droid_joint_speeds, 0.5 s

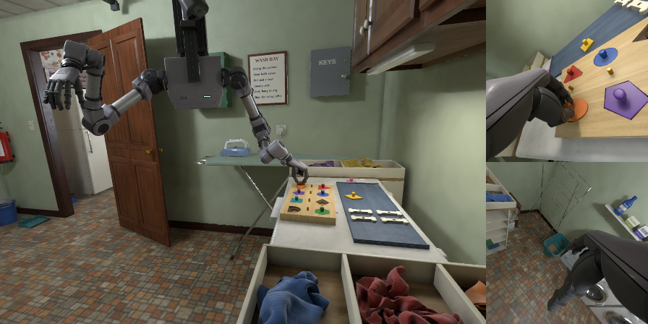R joints 36 42 127 48 -115 26, 486 -386 488, 0 0 -100, 100 0 0, 96, tips 15 -12 123, 26 105 124, 5 106 125, -16 106 122, -40 102 103. L joints -27 23 104 -20 -86 98, 226 507 57, -11 8 -99, -3 -100 -8, 6, tips 15 -38 123, 22 -60 125, 5 -59 125, -12 -43 56, -28 -40 51. Torso joints 792. Base. Camera 1419 128 460, -97 7 -22, 8 100 -5

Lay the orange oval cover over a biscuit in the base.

[0.00, 0.00, 0.00, 0.00, 0.00, 0.00, 0.00, 0.000, 0.000, 0.000, 0.000, 0.000, 0.000, 0.000, 0.000, 0.000, 0.000, 0.000, 0.000, 0.000, 0.000, 0.000, -0.15, 0.09, 0.03, 0.09, 0.22, 0.21, 1.00, 0.000, 0.000, 0.000, 0.000, 0.000, 0.000, 0.000, 0.000, 0.000, 0.000, 0.000, 0.000, 0.000, 0.000, 0.000, 0.000, 0.000, 0.000, 0.000]
